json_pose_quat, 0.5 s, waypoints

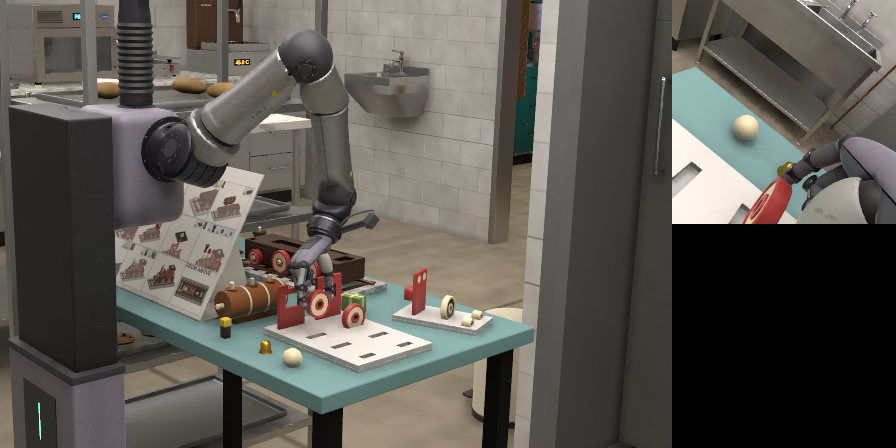R 197 -355 78, 1 -26 -97, -100 -1 0, 29, tips 12 11 105, 13 66 105, 5 38 53, -8 35 48. Base. Camera -942 -1682 615, 65 73 -22, 75 -66 2
{"arm": {"position": [0.197, -0.355, 0.078], "rotation": [0.090, 0.705, -0.697, 0.094], "gripper": 0.029, "thumb": [0.012, 0.011, 0.105], "index": [0.013, 0.066, 0.105], "middle": [0.005, 0.038, 0.053], "ring": [-0.008, 0.035, 0.048]}, "base": [0.000, 0.000, 0.000]}

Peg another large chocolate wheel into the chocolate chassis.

{"arm": {"position": [0.285, -0.256, 0.148], "rotation": [0.090, 0.595, -0.793, 0.096], "gripper": 0.013, "thumb": [0.013, 0.023, 0.103], "index": [0.014, 0.055, 0.103], "ring": [-0.008, 0.036, 0.047]}}
